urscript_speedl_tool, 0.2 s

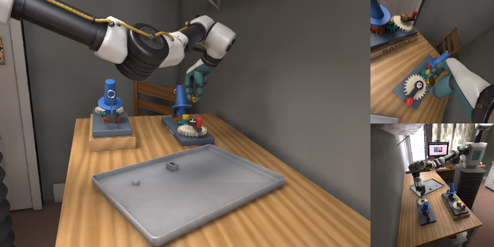R 40 201 970, 0 100 0, -51 0 86, 21, tips 15 28 124, 24 63 125, 6 65 126, -11 43 56, -22 42 51. Base. Camera 354, 1 29 96, 100 -4 0

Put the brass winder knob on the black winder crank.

speedl(in_tool([-0.003, -0.002, 0.023, 0.00, 0.00, 0.00]), a=5)
rq_move(239)
set_thumb([0.000, 0.000, 0.000])
set_index([0.000, 0.000, 0.000])
set_middle([0.000, 0.000, 0.000])
set_ring([0.000, 0.000, 0.000])
set_little([0.000, 0.000, 0.000])
set_base([0.000, 0.000, 0.00])
